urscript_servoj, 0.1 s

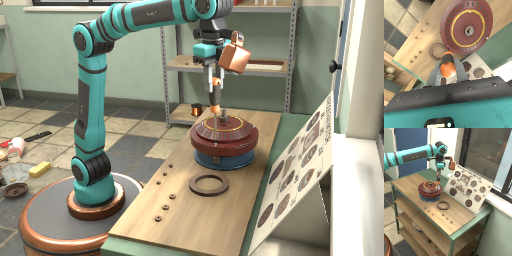R joints 28 10 69 0 100 8, 667 -320 285, 0 0 -100, 58 81 0, 31. Base. Camera 832 -1323 620, -21 89 -41, 98 21 -4
servoj([0.4848, 0.1800, 1.2063, -0.0010, 1.7510, 0.1368])
rq_move(183)
set_base([0.000, 0.000, 0.0000])

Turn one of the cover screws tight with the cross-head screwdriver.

servoj([0.4810, 0.1797, 1.2113, -0.0008, 1.7485, 0.7251])
rq_move(255)
